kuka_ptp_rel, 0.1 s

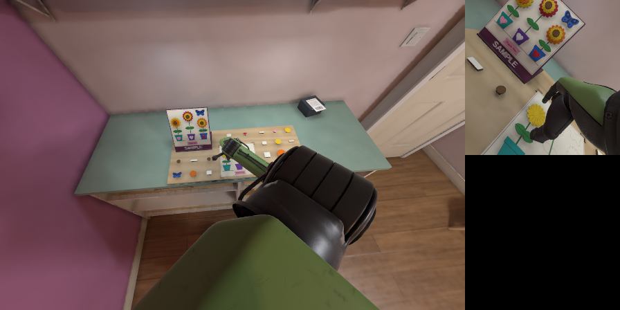R joints -6 26 99 -62 37, 448 -365 42, -1 -8 -100, 88 -48 3, 41, tips 14 8 125, 15 85 126, 6 44 72, -10 41 64. Torso joints 814. Base. Head -46 57. Camera 98 -50 756, 37 -39 -84, -72 -69 0

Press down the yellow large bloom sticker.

PTP_REL {A1 -0.06, A2 0.06, A3 0.06, A4 -0.07, A5 0.14}
GRIP(41.8)
